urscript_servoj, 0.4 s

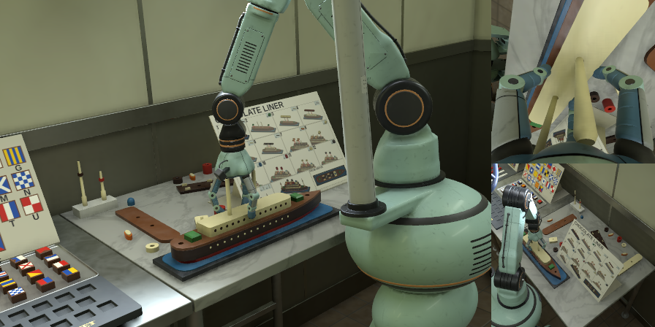R joints -41 25 128 -7 25 47, 267 253 906, -3 -1 -100, 100 1 -3, 68, tips 0 -45 148, 35 21 147, -35 21 147. Torso joints 304. Base. Camera -776 1048 1430, 75 -59 -30, -63 -77 -6
servoj([-0.7232, 0.4336, 2.2284, -0.1211, 0.4383, 0.8198])
rq_move(132)
set_thumb([0.000, -0.045, 0.148])
set_index([0.035, 0.021, 0.147])
set_middle([-0.035, 0.021, 0.147])
set_torso([0.304])
set_base([0.000, 0.000, 0.0000])

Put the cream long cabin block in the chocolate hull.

servoj([-0.7237, 0.4358, 2.2271, -0.1216, 0.4386, 0.8202])
rq_move(129)
set_thumb([0.000, -0.048, 0.148])
set_index([0.037, 0.022, 0.147])
set_middle([-0.038, 0.021, 0.147])
